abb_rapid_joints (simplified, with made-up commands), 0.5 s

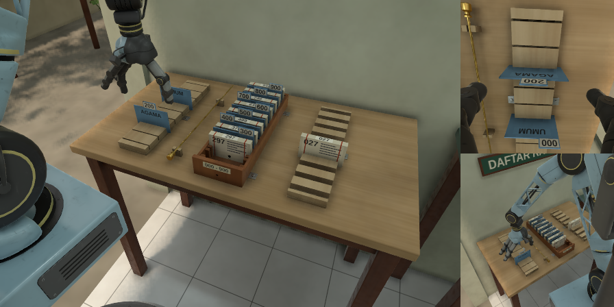R joints -3 27 25 119 -19 37 -58, 569 218 143, 0 0 -100, -13 99 0, 140, tips 0 -82 176, 30 124 157, 0 81 178, -30 124 157. Torso joints 497. Base. Camera -18 -456 613, 65 41 -64, 52 -85 -2
MoveAbsJ [-2.8,27.1,24.5,119.4,-18.8,37.1,-57.6], v10, fine, tool0;
g_MoveTo 139.6;
Set_thumb [0.0,-82.2,176.1];
Set_index [30.3,124.3,157.2];
Set_middle [0.0,80.6,178.3];
Set_ring [-30.3,124.3,157.4];
Set_torso [496.8];
Set_base [0.0,0.0,0.0];

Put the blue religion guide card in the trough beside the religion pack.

MoveAbsJ [-4.3,30.3,22.4,120.3,-21.2,33.0,-55.9], v80, fine, tool0;
g_MoveTo 139.1;
Set_thumb [0.0,-81.9,176.4];
Set_index [30.3,123.9,157.4];
Set_middle [0.0,79.8,178.3];
Set_ring [-30.3,124.9,157.0];
Set_base [0.1,0.0,0.0];
